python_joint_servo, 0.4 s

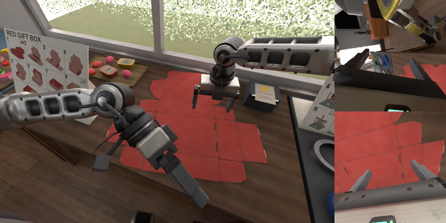R joints 93 22 -108 81 -85 73 -122, 498 -93 102, 0 0 -100, 0 -100 0, 110. L joints 57 45 -74 133 -71 56 27, 198 -11 195, -47 -71 -53, 46 31 -83, 110. Torso joints 370. Base. Head 8 50. Camera 117 11 500, 64 9 -76, 15 -99 0
right.servo_j([1.618, 0.384, -1.889, 1.411, -1.477, 1.281, -2.134])
right.gripper.move(0.110)
left.servo_j([0.999, 0.777, -1.297, 2.314, -1.235, 0.986, 0.477])
left.gripper.move(0.110)
torso.move(0.370)
base.move(0.000, 0.000, 0.000)
head.move(0.146, 0.864)

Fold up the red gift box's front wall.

right.servo_j([1.618, 0.384, -1.889, 1.412, -1.476, 1.282, -2.134])
left.servo_j([1.099, 0.586, -1.419, 2.284, -1.576, 1.344, 0.375])
